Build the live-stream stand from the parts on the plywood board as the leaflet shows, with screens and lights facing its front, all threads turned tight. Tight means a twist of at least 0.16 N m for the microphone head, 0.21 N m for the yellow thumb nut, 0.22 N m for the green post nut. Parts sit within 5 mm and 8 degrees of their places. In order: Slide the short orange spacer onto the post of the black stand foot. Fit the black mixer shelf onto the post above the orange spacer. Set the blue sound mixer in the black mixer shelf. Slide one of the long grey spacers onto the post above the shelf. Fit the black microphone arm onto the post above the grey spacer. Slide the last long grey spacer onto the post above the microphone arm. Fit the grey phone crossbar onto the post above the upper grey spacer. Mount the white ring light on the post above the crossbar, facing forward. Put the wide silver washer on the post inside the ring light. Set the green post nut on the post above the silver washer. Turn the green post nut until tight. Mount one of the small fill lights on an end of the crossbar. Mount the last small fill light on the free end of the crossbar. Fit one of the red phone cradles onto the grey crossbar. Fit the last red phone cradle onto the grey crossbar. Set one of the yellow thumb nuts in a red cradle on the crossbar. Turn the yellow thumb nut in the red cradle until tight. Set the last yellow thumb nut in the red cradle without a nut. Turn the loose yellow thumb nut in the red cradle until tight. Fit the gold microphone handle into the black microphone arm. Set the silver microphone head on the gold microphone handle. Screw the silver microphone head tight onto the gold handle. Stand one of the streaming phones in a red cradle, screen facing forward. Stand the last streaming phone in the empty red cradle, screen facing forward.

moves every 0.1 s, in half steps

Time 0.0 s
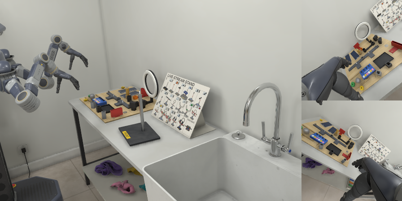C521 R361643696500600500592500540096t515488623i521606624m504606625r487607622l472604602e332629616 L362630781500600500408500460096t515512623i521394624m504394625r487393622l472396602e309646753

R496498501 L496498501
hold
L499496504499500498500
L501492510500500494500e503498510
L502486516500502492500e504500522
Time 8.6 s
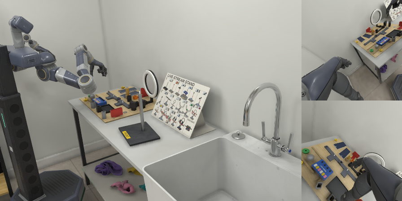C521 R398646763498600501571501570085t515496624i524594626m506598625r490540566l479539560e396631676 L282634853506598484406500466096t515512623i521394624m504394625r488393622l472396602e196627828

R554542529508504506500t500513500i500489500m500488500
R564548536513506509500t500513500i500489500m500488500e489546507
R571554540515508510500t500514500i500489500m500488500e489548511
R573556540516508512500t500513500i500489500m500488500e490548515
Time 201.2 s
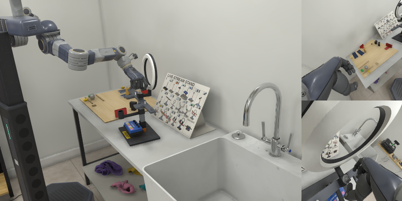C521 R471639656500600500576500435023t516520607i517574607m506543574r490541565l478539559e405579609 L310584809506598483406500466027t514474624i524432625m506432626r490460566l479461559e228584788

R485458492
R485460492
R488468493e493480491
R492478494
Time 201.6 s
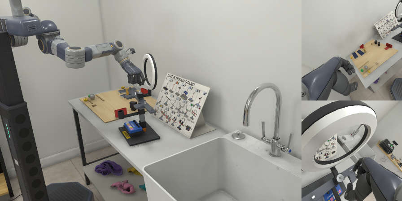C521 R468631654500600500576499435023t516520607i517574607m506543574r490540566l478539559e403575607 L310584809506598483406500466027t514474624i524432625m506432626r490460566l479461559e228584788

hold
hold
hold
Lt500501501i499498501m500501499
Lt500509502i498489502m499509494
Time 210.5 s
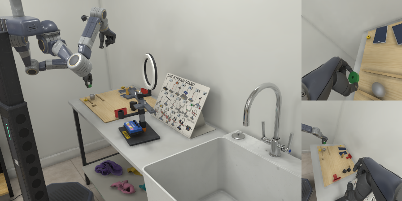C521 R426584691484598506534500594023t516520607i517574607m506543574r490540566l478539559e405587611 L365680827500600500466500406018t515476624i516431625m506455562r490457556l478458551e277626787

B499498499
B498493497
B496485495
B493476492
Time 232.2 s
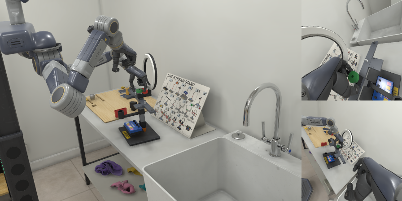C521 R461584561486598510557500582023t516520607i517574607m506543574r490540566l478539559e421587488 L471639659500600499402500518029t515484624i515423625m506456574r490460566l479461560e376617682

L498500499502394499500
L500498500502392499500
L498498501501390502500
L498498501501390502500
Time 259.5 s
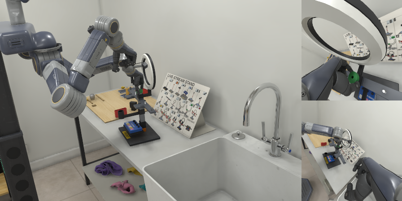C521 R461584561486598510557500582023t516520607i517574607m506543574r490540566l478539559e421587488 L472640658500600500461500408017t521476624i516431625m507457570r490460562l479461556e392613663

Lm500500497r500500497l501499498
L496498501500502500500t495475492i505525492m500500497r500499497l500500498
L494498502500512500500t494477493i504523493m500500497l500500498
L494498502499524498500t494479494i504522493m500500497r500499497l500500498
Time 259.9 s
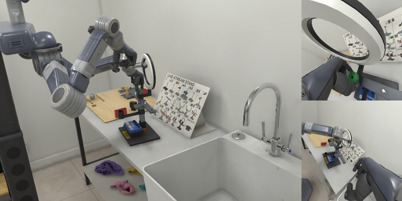C521 R461584560486598510557500582023t516520607i517574607m506543574r490540566l478539559e421587489 L472640658500600500457500410017t520476624i516431625m507457566r490459559l479460554e391613664

L494498502499520498500l500499498
L496498501t494480495i503521494m500499498r500499498
Lt494481495l500499499
L498498501500502500500t493481495i503520494r500499499l500499499
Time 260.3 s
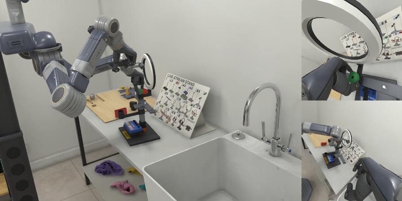C521 R461584561486598510557500582023t516520607i517574607m506543574r490540566l478539559e421587489 L472640658501600500450501413017t518476624i515431625m507456563r490458557l478459552e389615665

Lt493483495i503519495m500499499r499499499
L496498501500502500500t493484495i503518495
L496498501500512500500t493485496i503517496
L496498501500524500500r500499500
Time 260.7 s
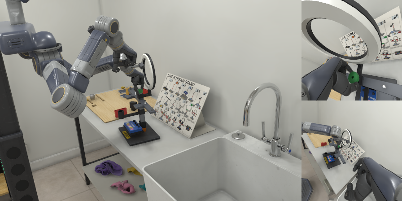C521 R461584561486598510557500582023t516520607i517574607m506543574r490540566l478539559e421587489 L472640658500600500447500415018t517476624i514431625m507455563r489458556l478458551e389615666

L496498501500520500500i504518495
L496498501
Lt495486496i503516495
L496498501499502498500
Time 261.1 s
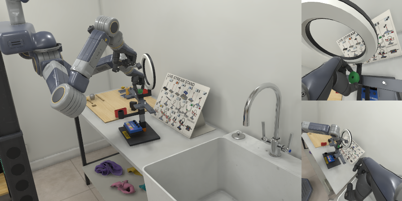C521 R461584561486598510557500582023t516520607i517574607m506543574r490540566l478539559e421587489 L471640658500600500440500420018t515476624i516431625m507455563r490457556l478458551e387616667

Lt496484496i502518495
L496498501500502500500t497481495i503521494
Lt497478493i503523492
L496498501500504500500i503523493
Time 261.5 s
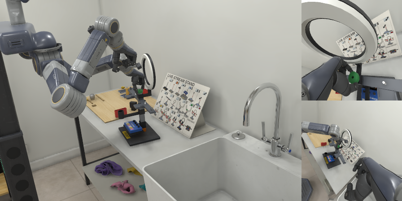C521 R461584561486598510557500582023t516520607i517574607m506543574r490540566l478539559e421587488 L472640658500600500439501421018t515476624i515431625m507455563r490457556l478458551e387616668

L496498501500532500500t497479494i503522493
L496498501500566500500t497480494
L496498501499556498500t497481495i503521494
L496498501499524498500t497482495i503520494
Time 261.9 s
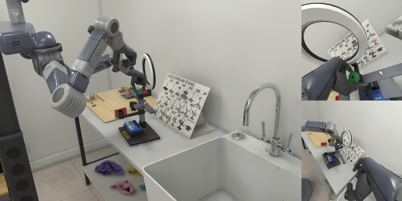C521 R461584561486598510557500582023t516520607i517574607m506543574r490540566l478539559e421587489 L472640658501600500416501445018t515476624i515431625m507455563r490457556l478458551e382619672

hold
Lt496484496i503519495
Li503518495
hold
Lt497485496i503517495
L494498502
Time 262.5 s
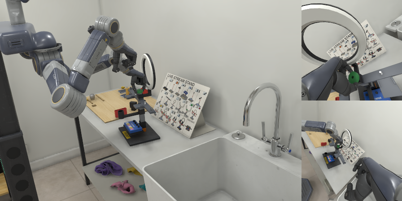C521 R461584561486598510557500582023t516520607i517574607m506543574r490540566l478539559e421587489 L472640658501600500416501446018t515476624i515431625m507455563r490457556l478458551e381619672

hold
Li503518495
Lt497483496i503519495
Lt497483495i503519494
L496498501500512500500
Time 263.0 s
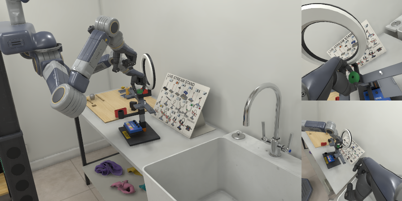C521 R461584561486598510557500582023t516520607i517574607m506543574r490540566l478539559e421587488 L471640658501600500415501447018t515475624i516431625m507455563r490457556l478458551e381619672

L496498501500536500500e486498523
L496496501500546500500
L494496502500530500500t497480494i503522493
Lt497479494i503523493
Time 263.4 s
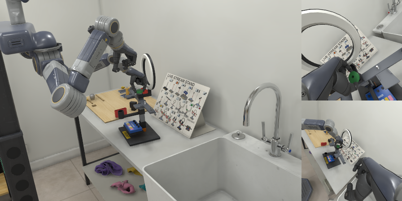C521 R461584561486598510557500582023t516520607i517574607m506543574r490540566l478539559e421587489 L471640658500600500405500467017t516475624i516431625m507455563r490457556l478458551e378619676

L496496501i503524492
hold
L496496501498512501500t496480494i503523493
L496498501498536501500
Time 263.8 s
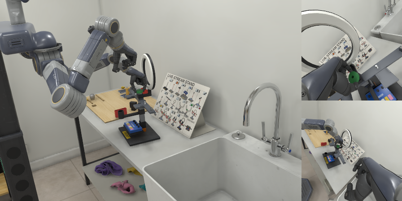C521 R461584560486598510557500582023t516520607i517574607m506543574r490540566l478539559e421587488 L472640658500600500403500474017t516475624i514431625m507455563r490457556l478458551e378619677

L497496503499546498500t497482495i504521494
L495496504499530498500t496483495
Li504520494
hold
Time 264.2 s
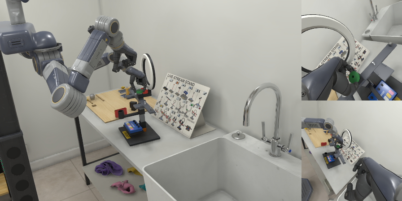C521 R461584561486598510557500582023t516520607i517574607m506543574r490540566l478539559e421587488 L471640659500600500400500492017t516475624i516431625m507455563r490457556l478458551e376620679

hold
L496498501500540500500
L496498501500572500500t495482495i502522493
L496496501499554498500
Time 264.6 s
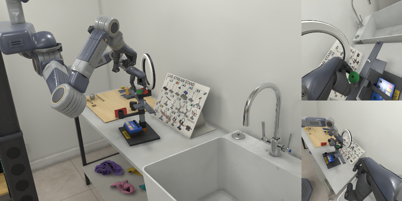C521 R461584561486598510557500582023t516520607i517574607m506543574r490540566l478539559e421587489 L472640658500600500403500522017t516475624i515431625m507455563r490457556l478458551e376618681

hold
hold
L497496503500502500500t496483495i504521494
Lt496484495i504520494
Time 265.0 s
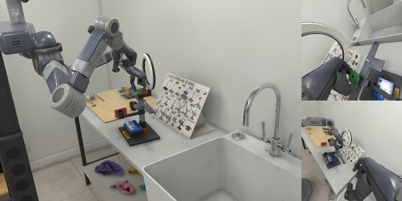C521 R461584560486598510557500582023t516520607i517574607m506543574r490540566l478539559e421587489 L472640659500600500403500526017t516475624i515431625m507455563r490457556l478458551e376617682

L496496501500504500500t495485496
L496496501500516500500
L496496501500526500500t495484496i503521494
L496496501500518500500t495483495
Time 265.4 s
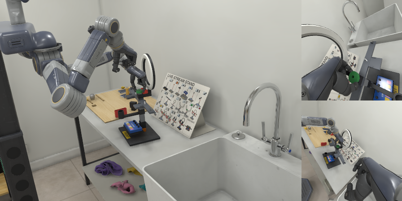C521 R461584561486598510557500582023t516520607i517574607m506543574r490540566l478539559e421587489 L472640659500600500407500537017t516475624i515431625m507455563r490457556l478458551e377616683

hold
hold
L494498502500516500500t495485496i504519495
L496498501500528500500
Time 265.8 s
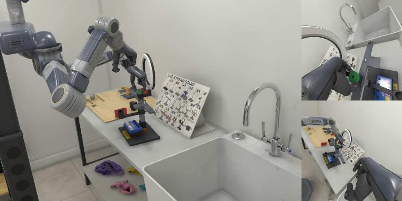C521 R461584561486598510557500582023t516520607i517574607m506543574r490540566l478539559e421587489 L472640659500600500410500544017t516475624i515430626m507455563r490457556l478458551e377616683

L496496501500520500500
hold
hold
hold
L496498499500516500500
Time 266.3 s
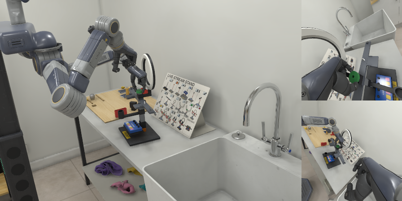C521 R461584561486598510557500582023t516520607i517574607m506543574r490540566l478539559e421587488 L472640659500600500413500548017t516475624i516430626m507455563r490457556l478458551e378615683

L496498501500526500500
L496498501499520498500
hold
hold
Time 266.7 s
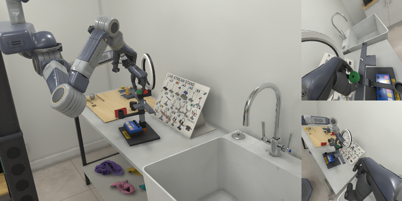C521 R461584561486598510557500582023t516520607i517574607m506543574r490540566l478539559e421587488 L472640659501600500419501559018t517475624i516430626m507455563r490457556l478458551e379613684

L496498501500516500500t493485495
L496498501500528500500
L496498501498520501500
Lt492484495i503521493
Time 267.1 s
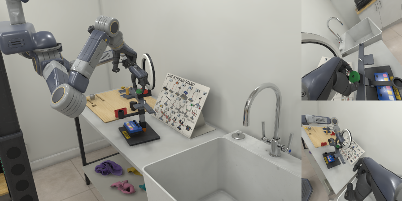C521 R461584561486598510557500582023t516520607i517574607m506543574r490540566l478539559e421587488 L472640659500600499426501568018t518475624i515430626m507455563r490457556l478458551e381611684

L496496499500504500500t491482495i503523493
Li504524492
Lt495486496i504518495
Lt498495499i502506499
Lt500501500i500499500
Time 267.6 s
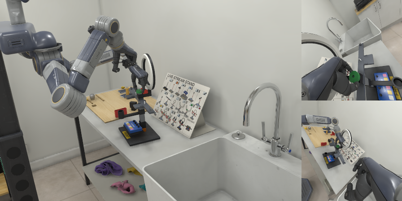C521 R461584561486598510557500582023t516520607i517574607m506543574r490540566l478539559e421587488 L472640659500600499427501568018t519476624i515430626m507455563r490457556l478458551e381611684

Lt499502500i500498500
Lt499503500i500497500
Lt499504500i500496500
Lt498505500i500495500m500501505r500502503l501502502
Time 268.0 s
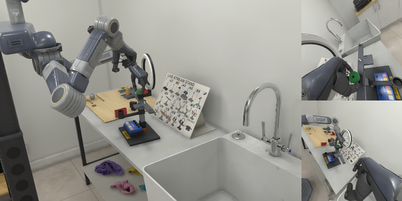C521 R461584561486598510557500582023t516520607i517574607m506543574r490540566l478539559e421587488 L472640659500600499428501569024t518479624i515426626m507455563r490457556l478458551e381611684

Li500497500m500501506r500503504l501503503
Lt497503500m500500506r500502507l500501504
Lm499500506l500501503
L496498501m499500505r500500503
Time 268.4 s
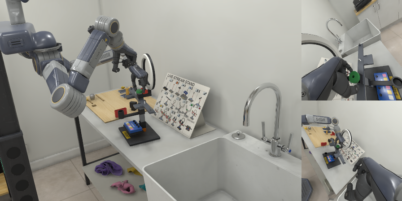C521 R461584561486598510557500582023t516520607i517574607m506543574r490540566l478539559e421587489 L472640659500600499428501569028t515483624i515423626m506456571r490460563l478461555e381611684

L496490501m500501504r500500502l501500502e502490508
L496480501m500500502r500500502l501500502
L491476498r500500502
L486476495500500500500m500500501r500500502l500500502
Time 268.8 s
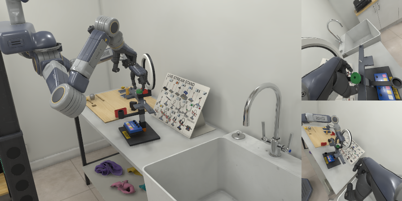C521 R461584561486598510557500582023t516520607i517574607m506543574r490540566l478539559e421587489 L471636658500600499428501569028t515483624i515423626m506456574r490460565l479461557e382609685

L481480493l500500502
L478484489
L474486489
L472488487
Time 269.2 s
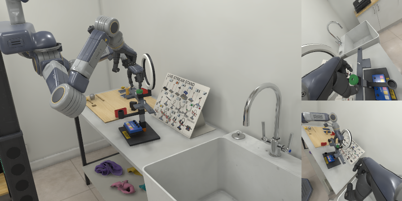C521 R461584561486598510557500582023t516520607i517574607m506543574r490540566l478539559e421587489 L467632656500600499427501569028t515483624i515423626m506457574r490460566l478461559e380610686

L473490487
L476492490
L484496494
hold
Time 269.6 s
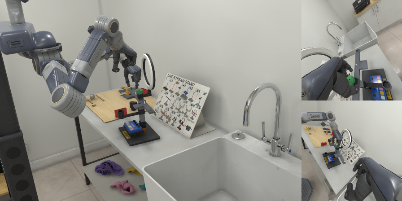C521 R461584561486598510557500582023t516520607i517574607m506543574r490540566l478539559e421587489 L463631654500600499427500569028t515483624i515423626m506457574r490460566l478461559e377613686

hold
hold
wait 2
Lt500501500i500499500m500500501
Lt500507501i502491501m499499511
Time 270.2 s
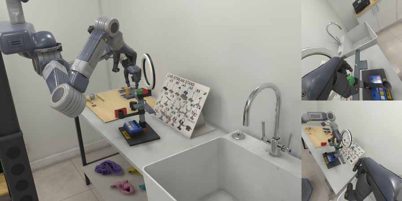C521 R461584561486598510557500582023t516520607i517574607m506543574r490540566l478539559e421587489 L463631654500600499428500569029t515484624i515423626m506457575r490460566l478461559e377612686

Lt500517501i504481501m499490532
Lt500524500i506478500m499461547
Lt500522498i505483498m500441538
Li503489497m501447519
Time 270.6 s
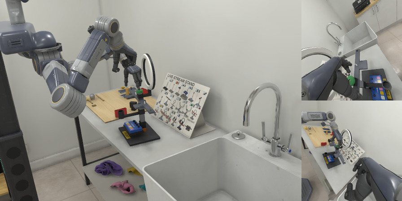C521 R461584561486598510557500582023t516520607i517574607m506543574r490540566l478539559e421587489 L463631654500600499428500569088t515509624i521399626m505412625r490460566l478461559e377612686

Li503495498m501473502
Lm501490499
hold
Lt500501500
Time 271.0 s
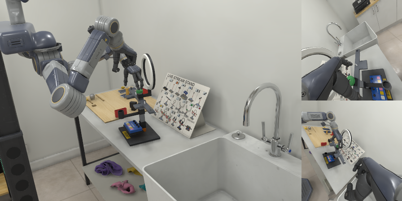C521 R461584561486598510557500582023t516520607i517574607m506543574r490540566l478539559e421587489 L463631654500600499428500569096t515512623i523399626m506394625r490460566l478461559e377612686

B500501499
B500506495
B499516487
B498527478
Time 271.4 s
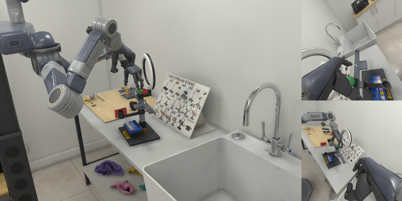C521 R459585560486598511559500581023t516520607i517574607m506543574r490540566l478539559e417587490 L463631654500600500430500571096t515512623i523399626m506394625r490460566l478461559e377612688

B498536469
B499545462
B499552456
B498558451
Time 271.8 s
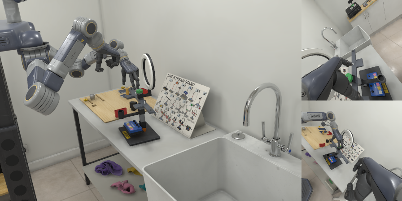C521 R443584566487599512568500573023t516520607i517574607m506543574r490540566l478539559e396586499 L459631658500600499439501579096t515512623i523399626m506394625r490460566l478461559e378613700

R500500500 B498563447
B499565445
B499566444
B498565445
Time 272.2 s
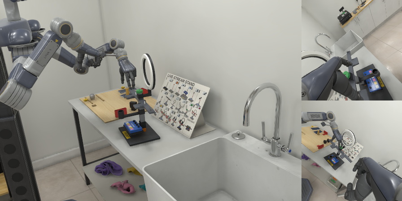C521 R423584574490598514580500560023t516520607i517574607m506543574r490540566l478539559e366587516 L454631662500600499453500588096t515512623i523399626m506394625r490460566l478461559e383612718

B498563447
B499559450
B499553455
B499546461
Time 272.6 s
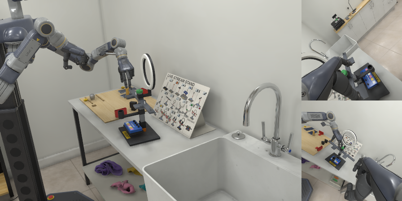C521 R407584585492599515588500548023t516520607i517574607m506543574r490540566l478539559e341587536 L452631667500600499467501594096t515512623i523399626m506394625r490460566l478461559e389612733

B498538468
B498528476
B499517485
B500507494
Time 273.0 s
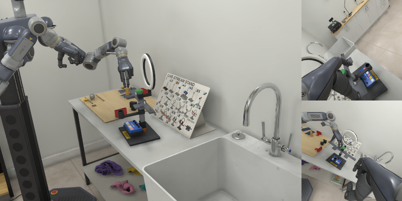C521 R401584591493599515591500542023t516520607i517574607m506543574r490540566l478539559e330587548 L450631670500600499473501596096t515512623i523399626m506394625r490460566l478461559e393612740

hold
hold
hold
hold
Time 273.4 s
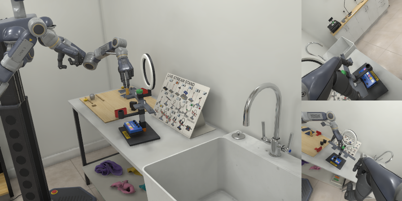C521 R402585589493598516591500542023t516520607i517574607m506543574r490540566l478539559e330587548 L451631668500600500473500596096t515512623i523399626m506394625r490460566l478461559e393612740

hold
hold
hold
hold
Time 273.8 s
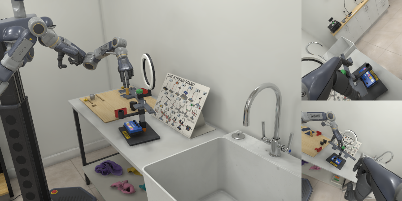C521 R401584590493599516591500542023t516520607i517574607m506543574r490540566l478539559e330587548 L451631669500600499473500596096t515512623i523399626m506394625r490460566l478461559e393612740

hold
L482506503500498500500t500495502i501500500m500505501
L463514508499496502500t500487502i501509500m500513501
L443522512499492502500t500487501m500513500
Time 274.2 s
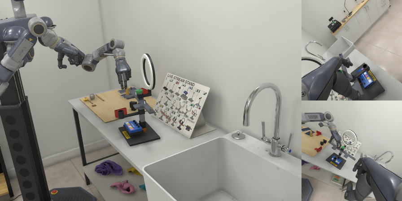C521 R402584589493598516591500542023t516520607i517574607m506543574r490540566l478539559e330587548 L446634670499600499470501595085t515504625i524405627m506402626r490460566l478461559e391615741

L429530513499488502500t500489500i500507499m500511500
L427534514499488504500t500491500i500507499m500511500
L434534516500488506500t500496500i500507500m500505500
L449534525498488507500t500495500i500504500m500505500
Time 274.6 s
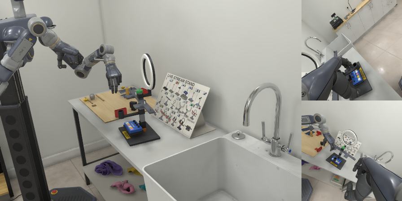C521 R401584589493598516591500542023t516520607i517574607m506543574r490540566l478539559e330587548 L431641672496600498461500592065t515494625i524414626m506413625r490460566l479461559e377626744

L459534532497488505500i500503500m500502500
L467536540497488505500t500501500i500499500m500501500
L476538548499486504500t500494500i500503500m500504500r500500499
L484540556497486505500t500498500i500501500m500501500r500501500
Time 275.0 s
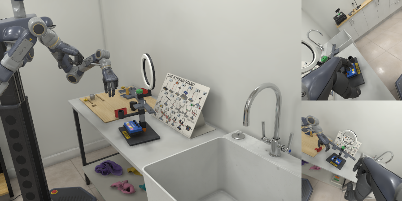C521 R401584590493598516591500542023t516520607i517574607m506543574r490540566l478539559e330587548 L425650682493600495452501588060t515491625i524415626m506416625r490460566l479461559e363634744

L490542563498484507500t500492500i500503500m500504500r500500499
L498548575496480507500t500501500i500500499m500499500r500500501
L505552586496476507500
L512550588496476507500i500499500e462508496
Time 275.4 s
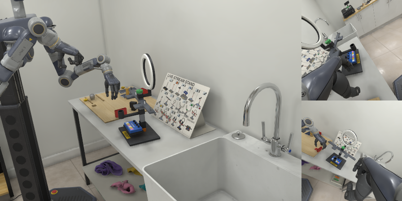C521 R401584589493598516591500542023t516520607i517574607m506543574r490540566l478539559e330587548 L425660698488599490438501579058t515490625i524416625m506416625r490460566l479461559e349639742

L518548586494476508500
L521544583494478508500
L526538580496478507500
L537536581495478505500
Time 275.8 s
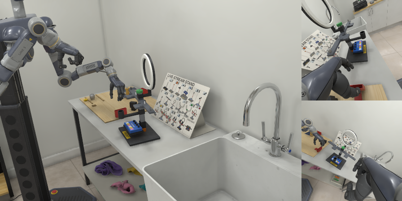C521 R401584590493598516591500542023t516520607i517574607m506543574r490540566l478539559e330587548 L431670716485597483425500567059t515490625i524416626m506416625r490460566l479461559e346639743

L544534583493478506500
L550530584493478504500
L553528581495478504500
L557526580495480504500
